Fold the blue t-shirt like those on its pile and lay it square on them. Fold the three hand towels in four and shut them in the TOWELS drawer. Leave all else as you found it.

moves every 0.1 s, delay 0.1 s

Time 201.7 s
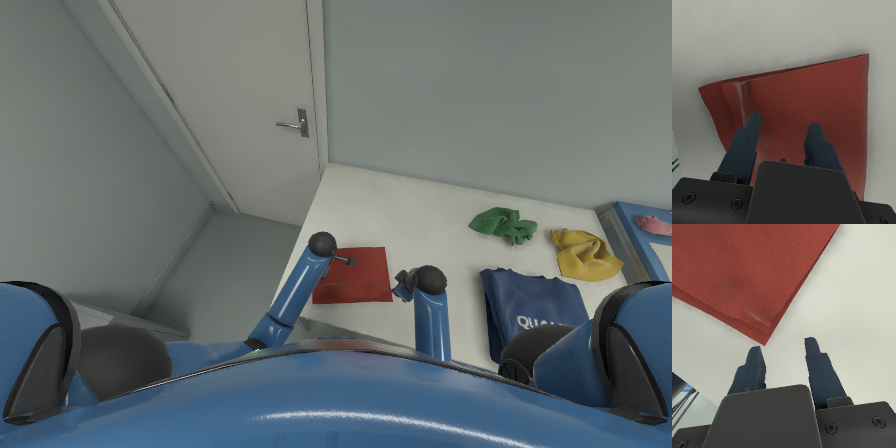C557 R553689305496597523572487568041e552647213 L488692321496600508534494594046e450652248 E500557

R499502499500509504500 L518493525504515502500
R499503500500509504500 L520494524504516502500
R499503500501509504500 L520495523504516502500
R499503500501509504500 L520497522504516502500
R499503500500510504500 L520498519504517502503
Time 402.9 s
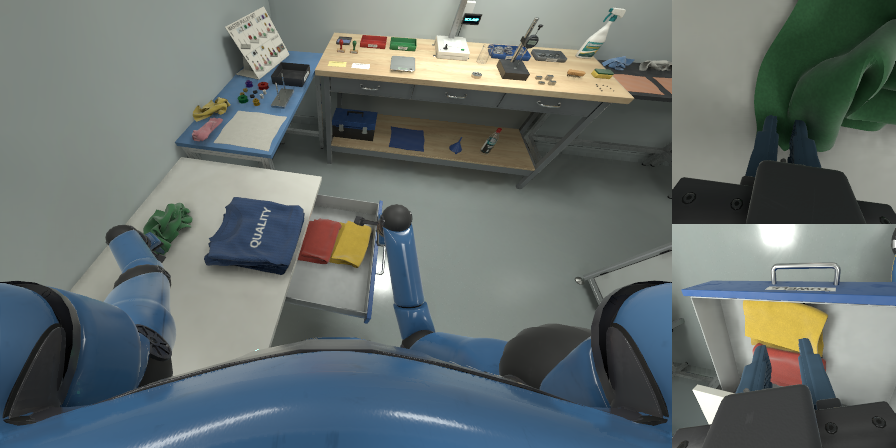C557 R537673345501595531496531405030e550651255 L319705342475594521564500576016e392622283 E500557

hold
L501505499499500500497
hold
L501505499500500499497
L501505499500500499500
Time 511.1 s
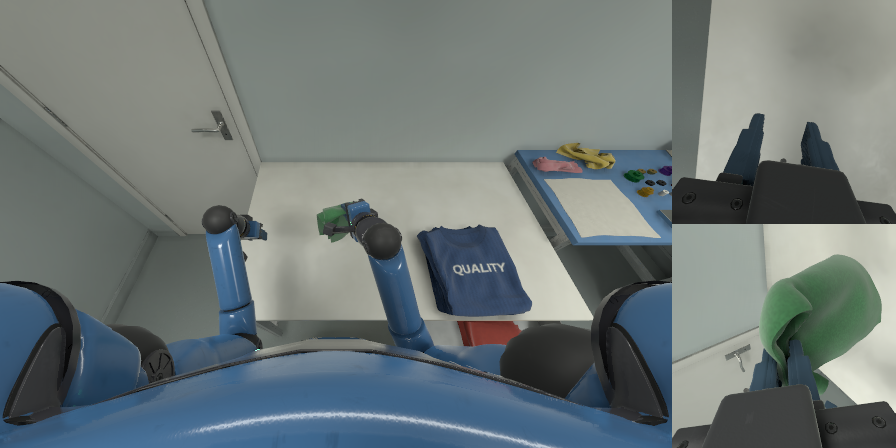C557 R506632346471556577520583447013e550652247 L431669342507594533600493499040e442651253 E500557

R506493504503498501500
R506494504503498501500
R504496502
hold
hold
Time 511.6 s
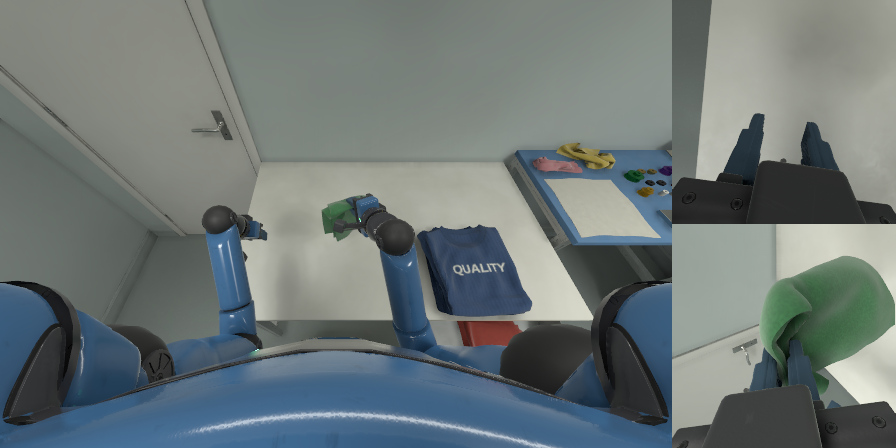C557 R509629349467552579520585452013e551652247 L431669342507594533600493499040e442651253 E500557

hold
R500500500500500500500
B497499495
B493496483
B487493470
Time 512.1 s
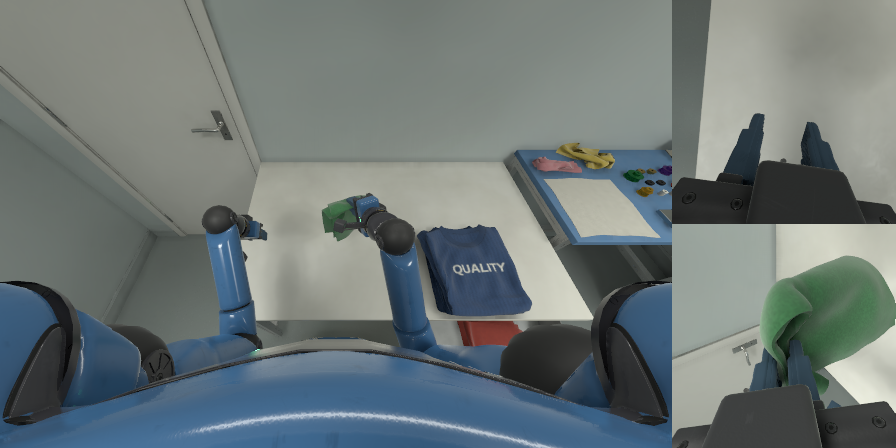C557 R509629349467553578521585451013e551652247 L431669341507594533600493499040e443651252 E500557

R502498497 B481491457
B476489446
B473488438
B470487432
B468486427
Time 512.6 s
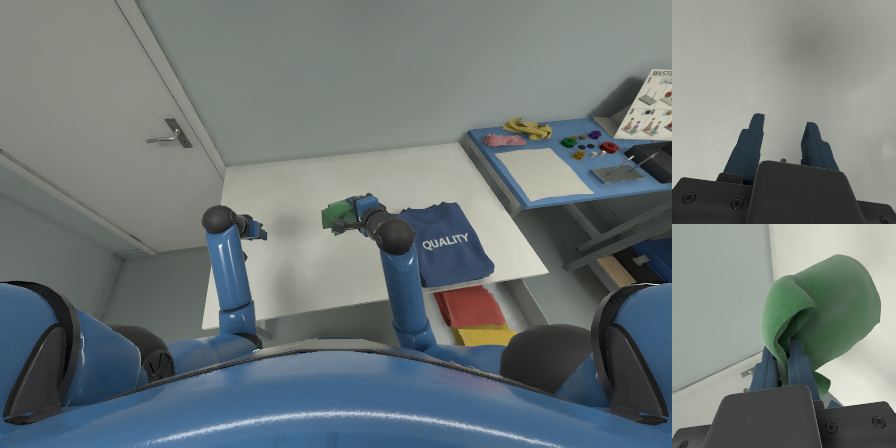C557 R509629348467553578521585452013e550652247 L431669342507594533600493499040e442651253 E500557

B468486426
B469487429
B471487433
B474488440
B479490451
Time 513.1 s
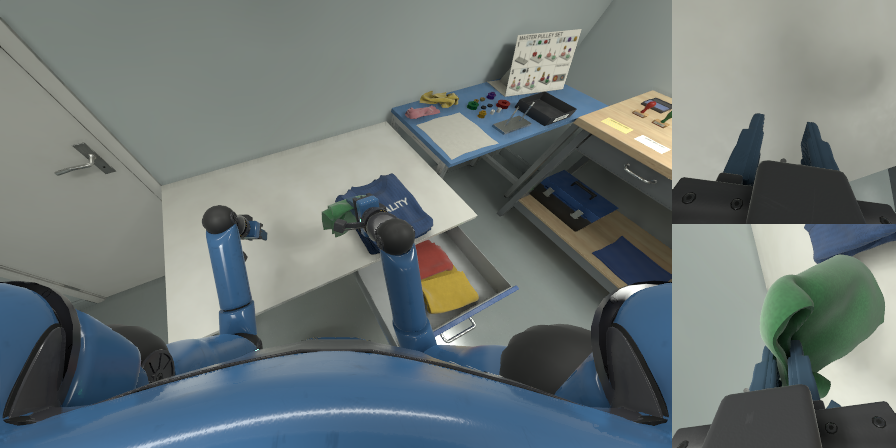C557 R509629349467552579521585452013e550652247 L430669342507594533600493499040e442651253 E500557

B484492462
B490495474
B495498488
hold
hold
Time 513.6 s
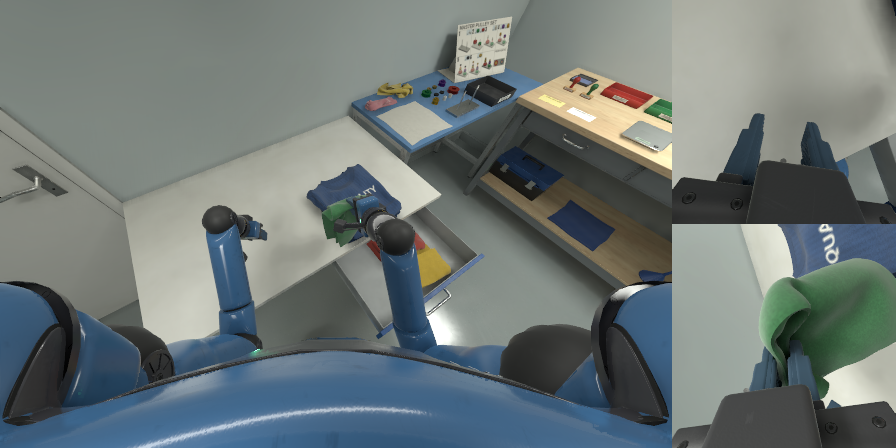C557 R509629349467552579521585452013e550652248 L430669342507594534600493499040e442651253 E500557

hold
hold
hold
hold
hold
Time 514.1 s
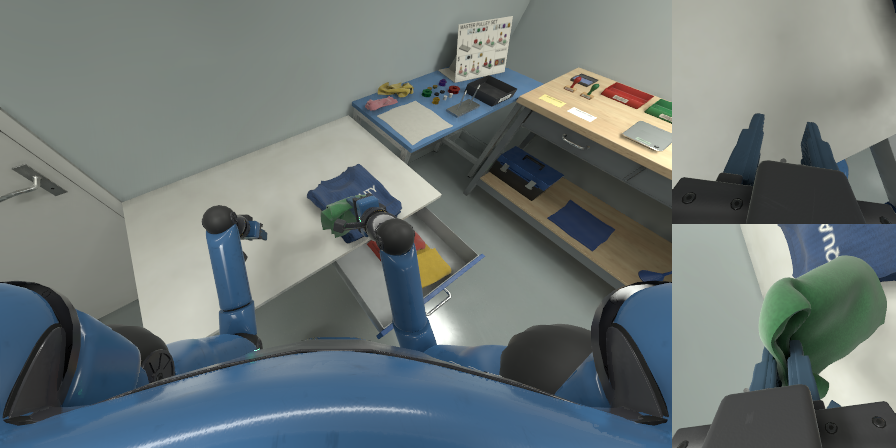C557 R509629349467552579521585452013e550652247 L431669342507594533600493499040e442651253 E500557

hold
hold
hold
hold
hold
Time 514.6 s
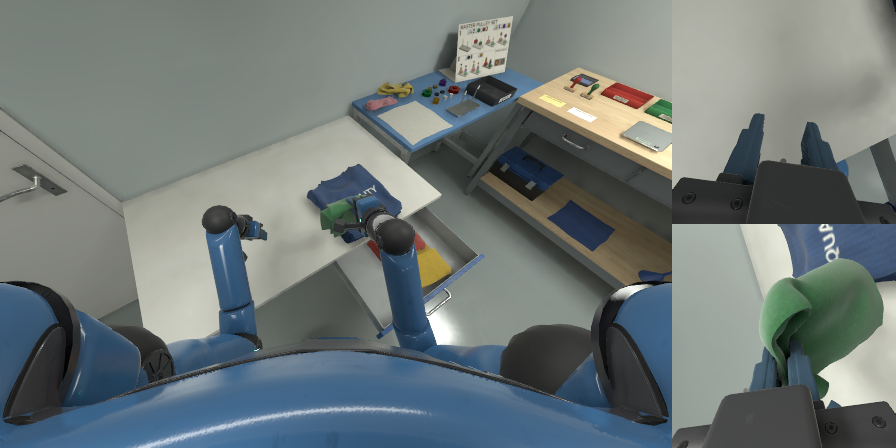C557 R509629349467553579521585452013e551652247 L431669342507594533600493499040e442651253 E500557

hold
hold
hold
hold
hold
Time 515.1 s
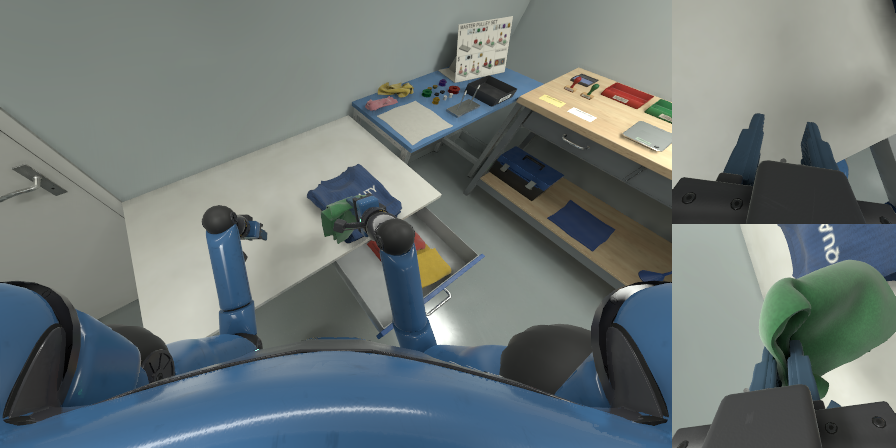C557 R509629349467553579521585452013e551652247 L431669342507594533600493499040e442651253 E500557

hold
hold
hold
hold
hold
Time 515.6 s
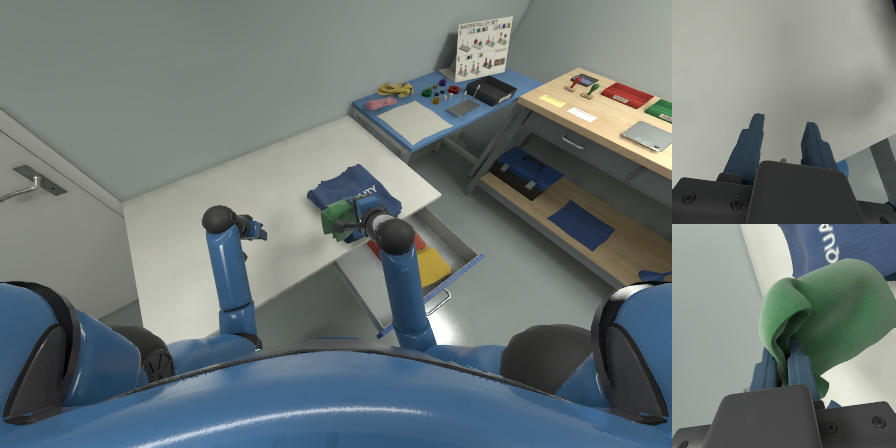C557 R509629349467553579521585452013e551652247 L431669342507594533600493499040e442651253 E500557

hold
hold
hold
hold
hold
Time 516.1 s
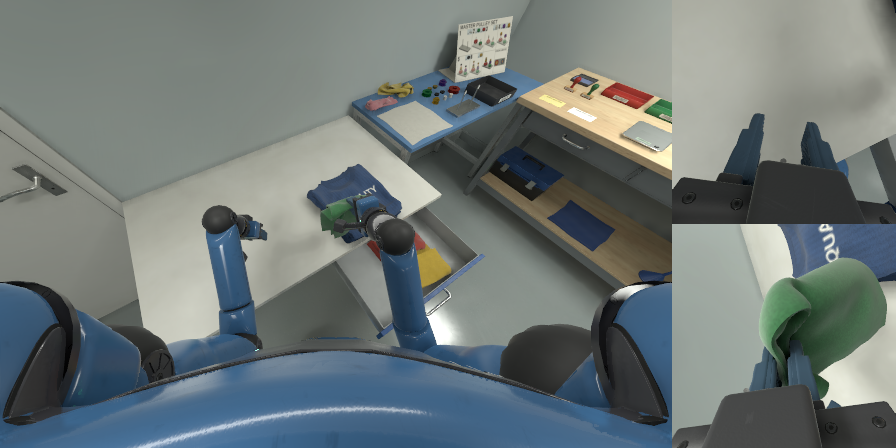C557 R509629349467552579521585452013e551652247 L431669342507594533600493499040e442651253 E500557

hold
hold
hold
hold
hold
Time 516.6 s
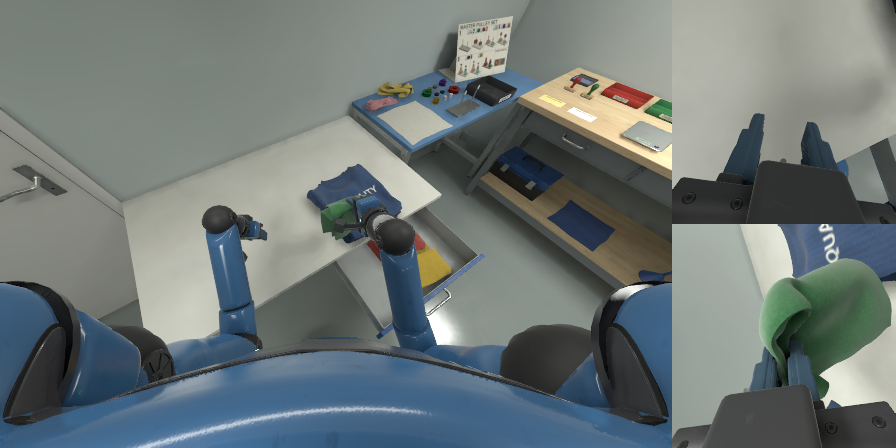C557 R509629349467553579521585452013e551652247 L431669342507594533600493499040e442651253 E500557

hold
hold
hold
hold
hold
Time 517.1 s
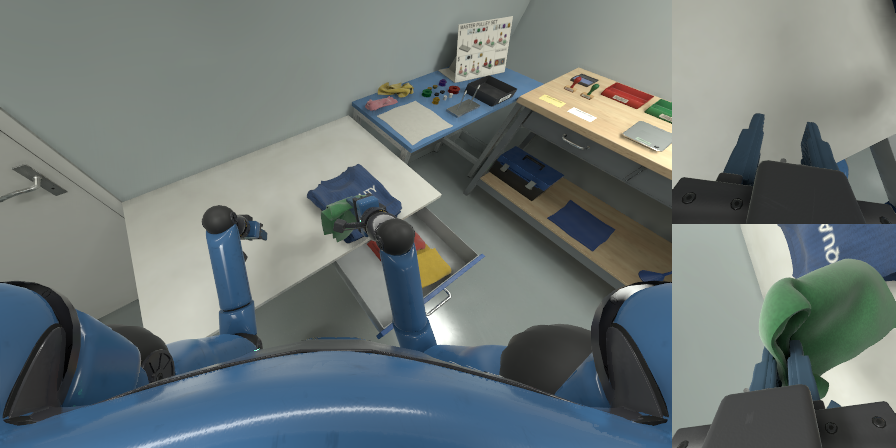C557 R509629349467553579521585452013e551652247 L431669342507594533600493499040e442651253 E500557

hold
hold
R503500498
R505501497499499500500
R507502496
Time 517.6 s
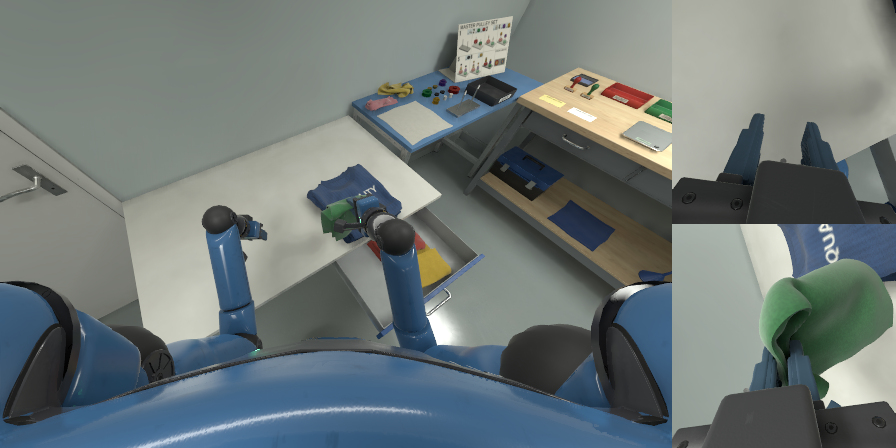C557 R510629348467553579521585452013e551652247 L431669342507594533600493499040e442651253 E500557

R507502496499499500500
R507502497498498501500
R507502497498498501500
R508503496498498500500
R508504495
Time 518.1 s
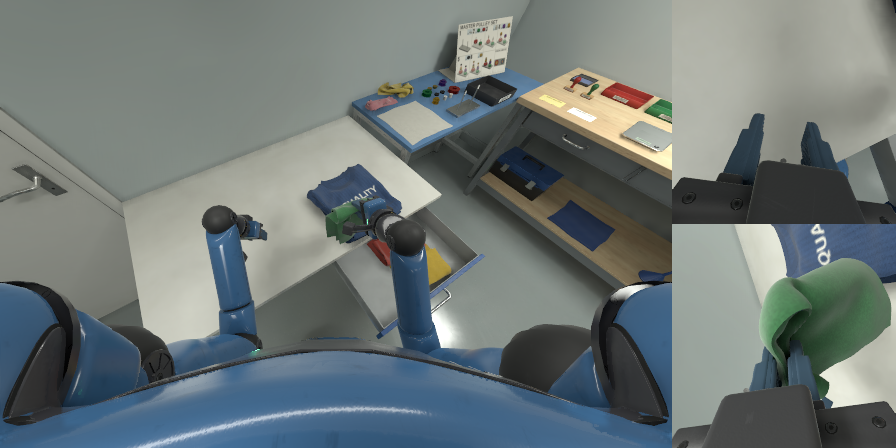C557 R513630346464555576522584450013e552652245 L431669342507594533600493499040e442651253 E500557

R508504495498498500500
R509504495498498500500
R510505495498498500500
R509507495498497500500
R509508495497497500500
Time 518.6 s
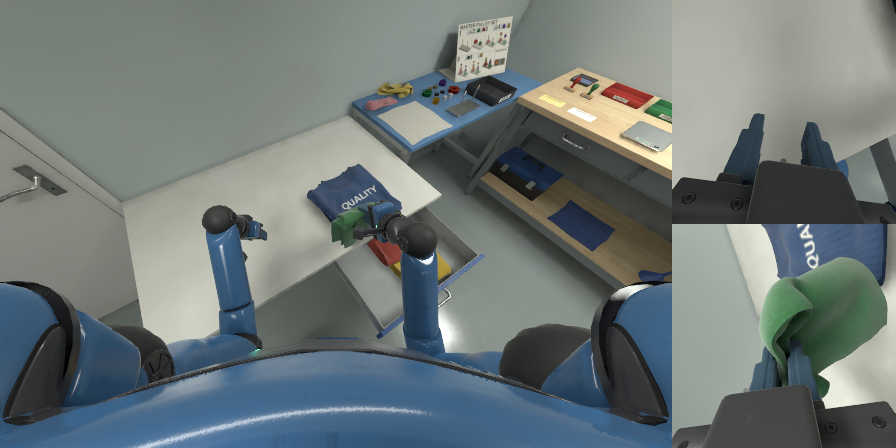C557 R518633344462557573524582448013e553652242 L431669342507594533600493499040e442651253 E500557

R510509494497497500500
R509509494497497500500
R508510494497497500500
R508512495497497499500
R508514495497498498500
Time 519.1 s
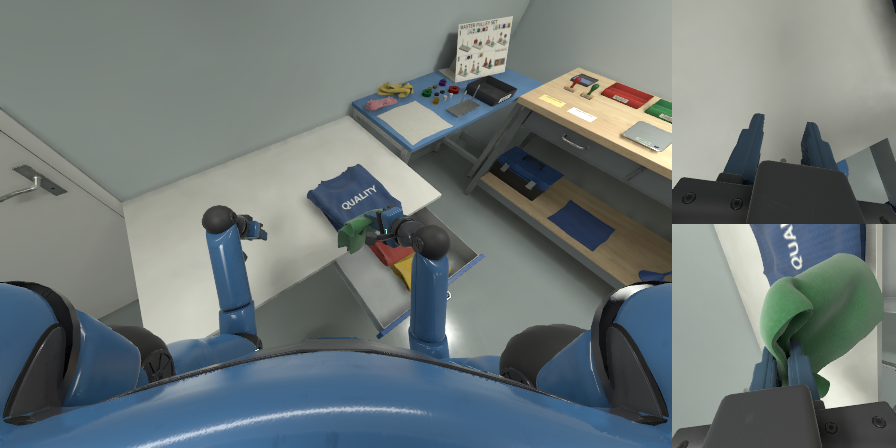C557 R523638341457561567527579446013e553652239 L431669342507594533600493499040e442651253 E500557

R508516495497499497500
R508518495497499496500
R507522495497499496500
R507524495496499496500
R507526495496498496500
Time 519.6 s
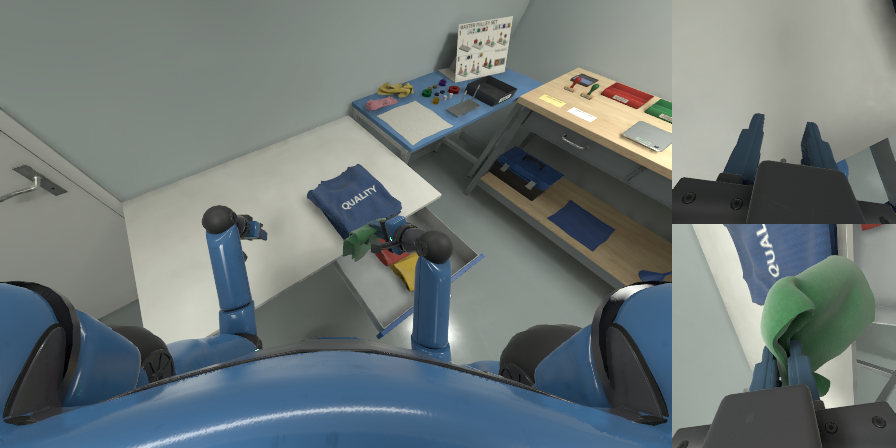C557 R527648338459566562533575443013e553652234 L431669342507594533600493499040e442651253 E500557

R506527496497498496500
R504528497497499496500
R502528498497499496500
R499527502497499497500
R496527506496500498500
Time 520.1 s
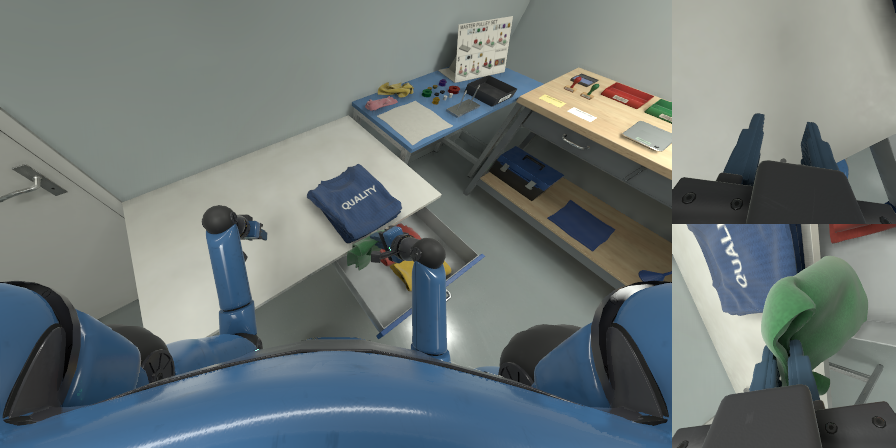C557 R530663337462573557540568439013e553651229 L431669342507594533600493499040e442651253 E500557

R494527509496500498500
R493527510497500497500
R493527511497500497500
R494527510496500498500
R495526508496500498500
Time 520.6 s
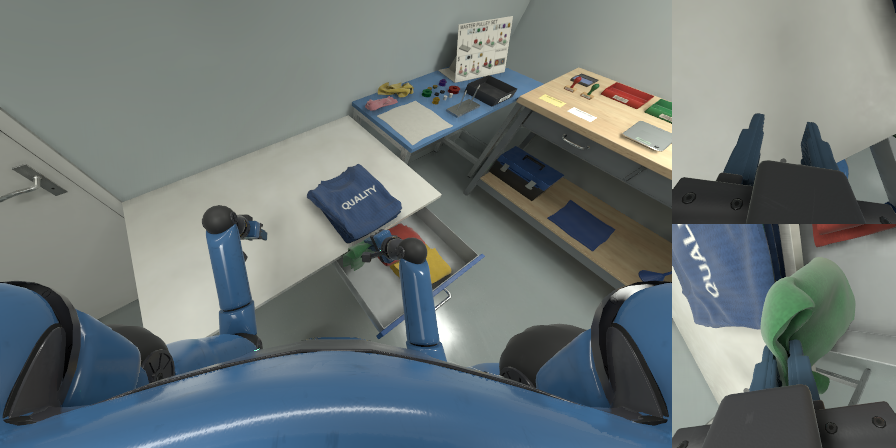C557 R527678341466578552544562435013e554652234 L431669342507594533600493499040e442651253 E500557

R496525506496500497500
R500523499496500497500
R505521491497500498500
R510519485497500498500
R512518482497501498500
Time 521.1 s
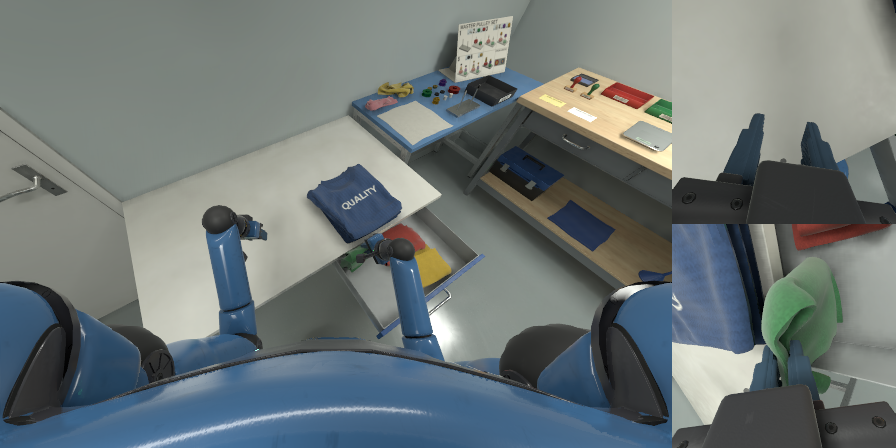C557 R526692342469583546546555431013e554652236 L431669341507594533600493499040e442651253 E500557

R511516483497500498500
R510516484496500497500
R510515485496500497500
R510514485497500498500
R509512486497500499500
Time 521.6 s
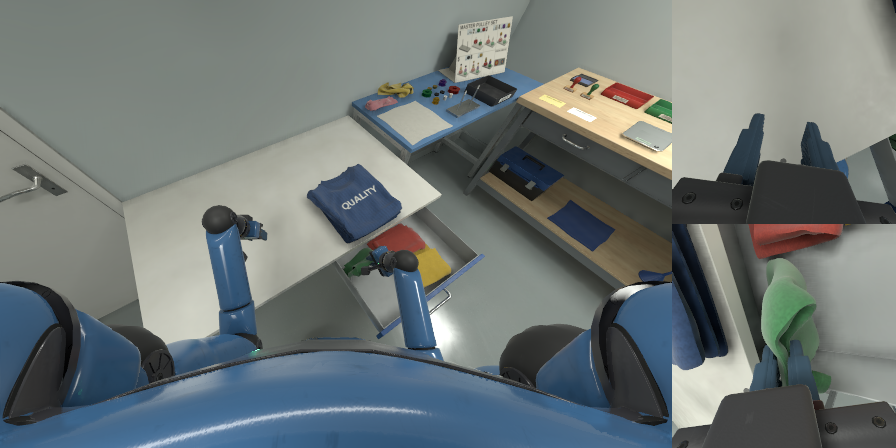C557 R532701334473587541549549428013e554651230 L431669342507594533600493499040e442651253 E500557

R508511487497500498500
R508510488497500498500
R507510489497500498500
R506509490497500498500
R506509490498500498500
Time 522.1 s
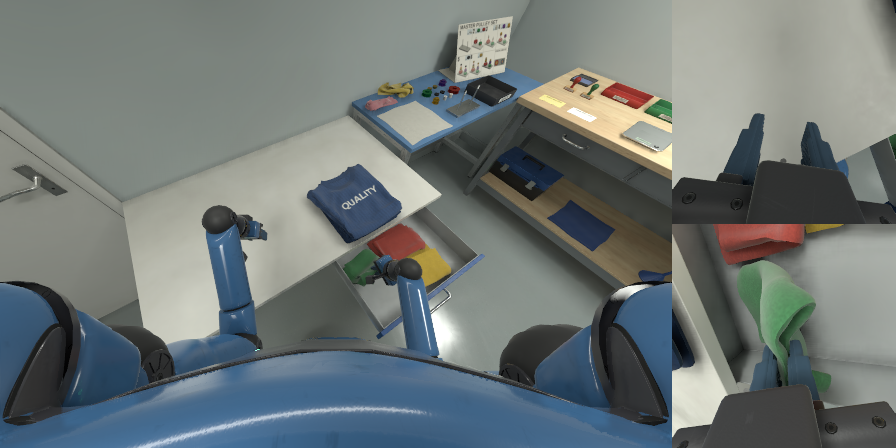C557 R537708327476590536550543425013e553651226 L431669342507594533600493499040e442651253 E500557

R506508491498500498500
R506507492498500499500
R505506493498500499500
R504506493498500499500
R504505493498500498500
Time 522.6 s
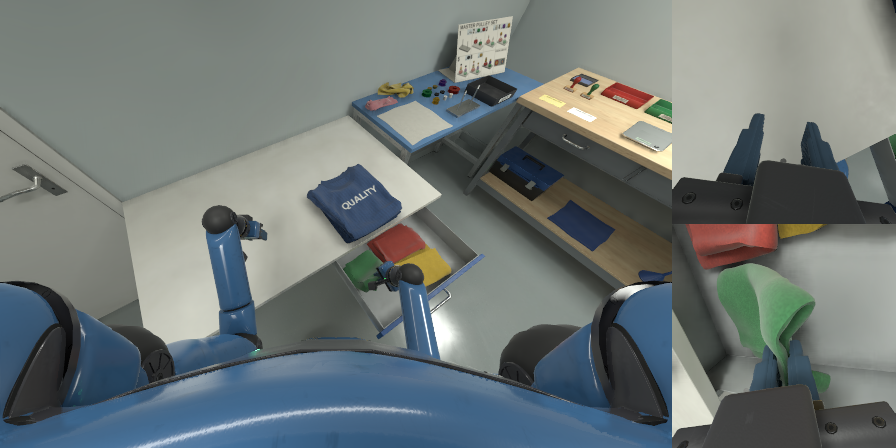C557 R540712322478592532551539424012e553650223 L431669342507594533600493499040e442651253 E500557

R504505494
R503505495498500499500
R503504495
R504504495499501499500
R503504495499501499500
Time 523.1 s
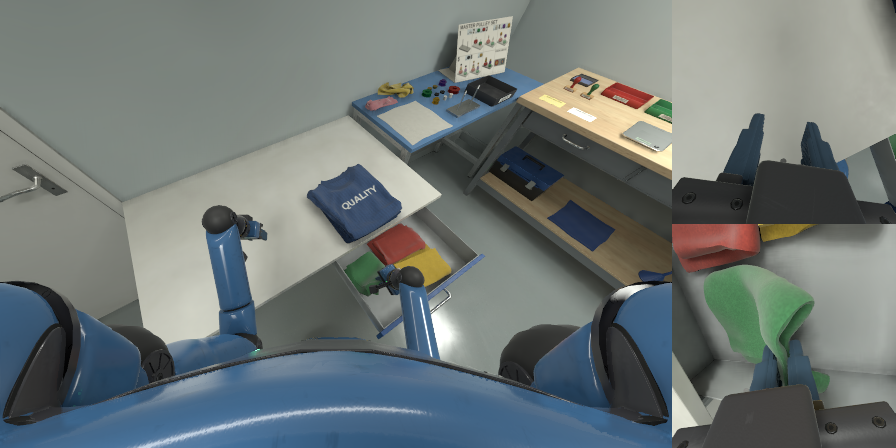C557 R542715319480593530552536423012e553650222 L431669342507594533600493499040e442651253 E500557

R502502497
hold
hold
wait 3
R501502498499500500500
R502504496
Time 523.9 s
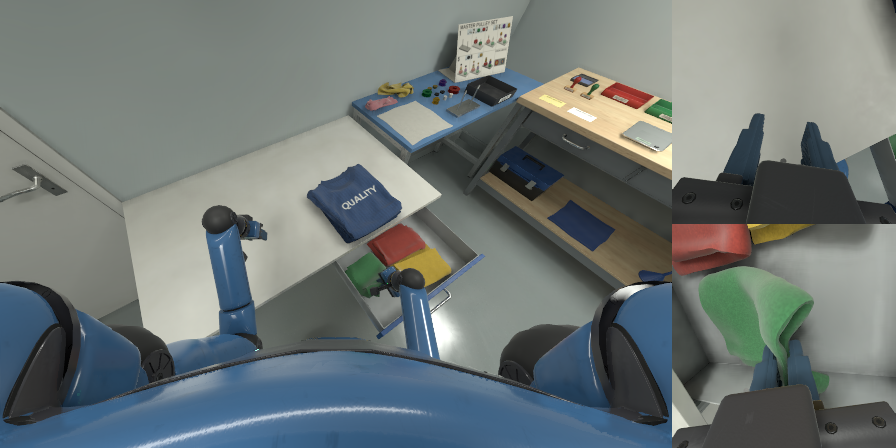C557 R543716318481594529552535422012e553650221 L431669342507594533600493499040e442651253 E500557

R503507494499500499500
R504509493499499499500
R505512492498499499500
R506514491498500499500
R506516492498500498500
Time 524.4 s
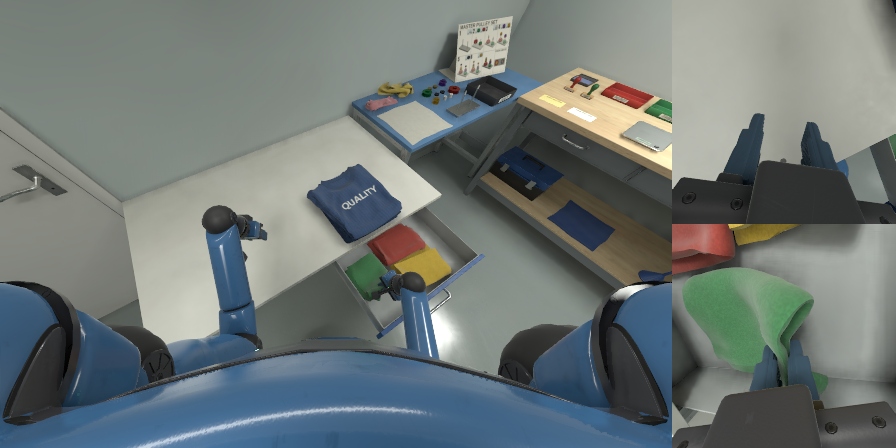C557 R545721315482595526553532421012e552650221 L431669342507594533600493499040e442651253 E500557

R505516493498500498500
R503514494498500499500
R502512495498500499500
R502509497
R501506498
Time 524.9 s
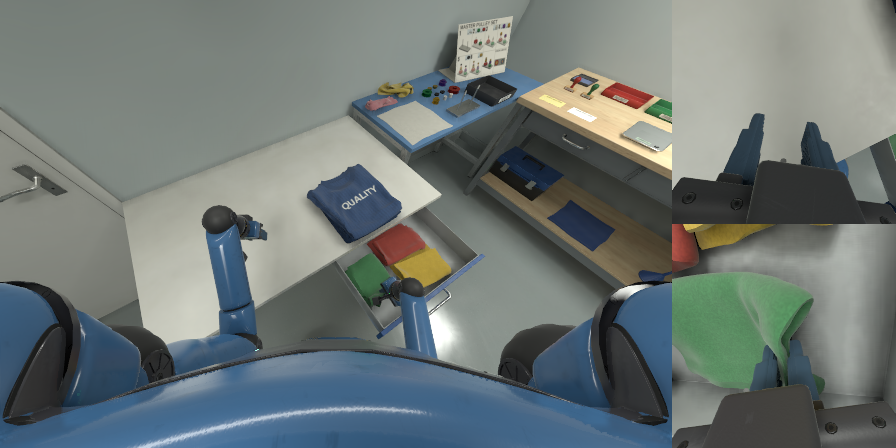C557 R547729311484596523554528420012e552650221 L431669342507594533600493499040e442651253 E500557

R501503499
hold
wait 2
R500500500500500500532
hold
hold
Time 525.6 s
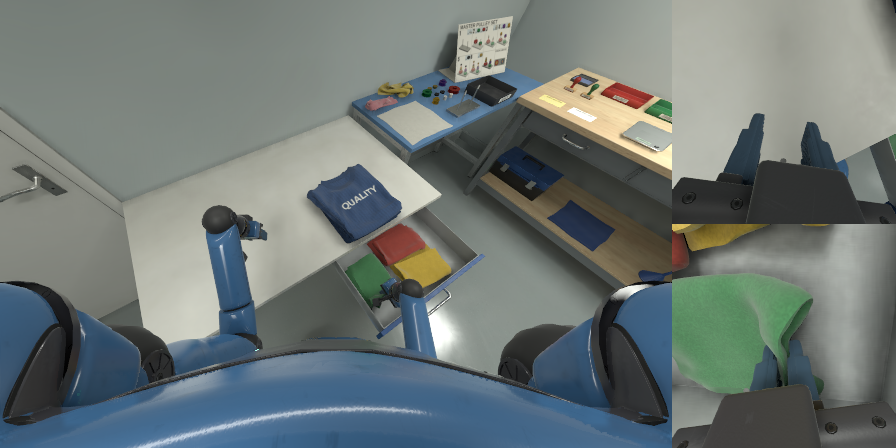C557 R547731310484596523554528420012e552650221 L431669342507594533600493499040e442651253 E500557

hold
hold
hold
hold
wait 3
R500498500
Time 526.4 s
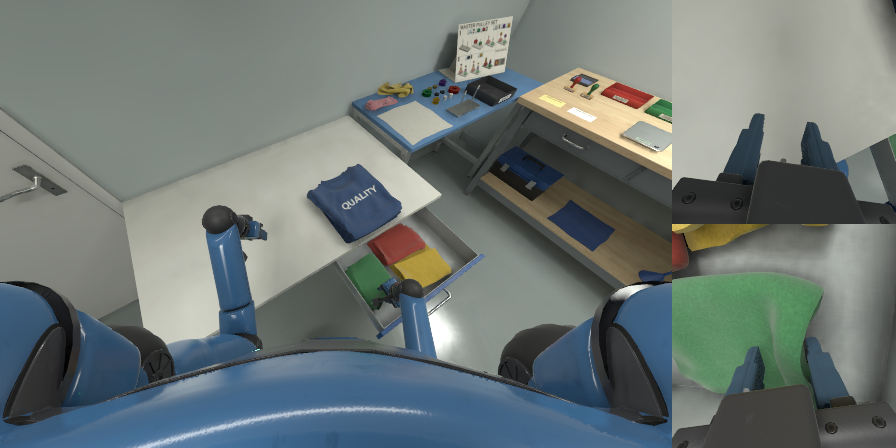C557 R547731310484596523554528420044e552650221 L431669342507594533600493499040e442651253 E500557

R500495499499500500500
R501492498499501499500
R501490498
R502489497499500499500
R503487495497500499500
